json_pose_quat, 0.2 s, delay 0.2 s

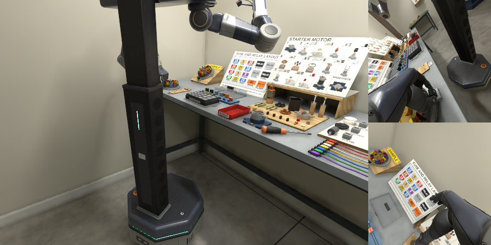R 462 -372 1237, 0 0 -100, 100 0 0, 96, tips 15 -12 123, 21 106 124, 4 106 125, -13 107 122, -28 104 102. L 411 275 895, -2 -6 -100, 41 91 -7, 6, tips 16 -32 124, 17 -61 125, 7 -45 63, -10 -43 56, -22 -42 51. Base. Camera -860 -659 1267, 79 46 -40, 50 -87 -1
{"right": {"position": [0.462, -0.372, 1.237], "rotation": [0.001, -0.707, -0.707, 0.000], "gripper": 0.096, "thumb": [0.015, -0.012, 0.123], "index": [0.021, 0.106, 0.124], "middle": [0.004, 0.106, 0.125], "ring": [-0.013, 0.107, 0.122], "little": [-0.028, 0.104, 0.102]}, "left": {"position": [0.411, 0.275, 0.895], "rotation": [0.005, -0.208, -0.977, 0.033], "gripper": 0.006, "thumb": [0.016, -0.032, 0.124], "index": [0.017, -0.061, 0.125], "middle": [0.007, -0.045, 0.063], "ring": [-0.010, -0.043, 0.056], "little": [-0.022, -0.042, 0.051]}, "base": [0.000, 0.000, 0.000]}

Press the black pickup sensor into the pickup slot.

{"right": {"position": [0.462, -0.373, 1.237], "rotation": [0.002, -0.707, -0.707, 0.001]}, "left": {"position": [0.411, 0.275, 0.887], "gripper": 0.000, "thumb": [0.021, -0.070, 0.105], "index": [0.024, -0.024, 0.104], "little": [-0.021, -0.041, 0.051]}}
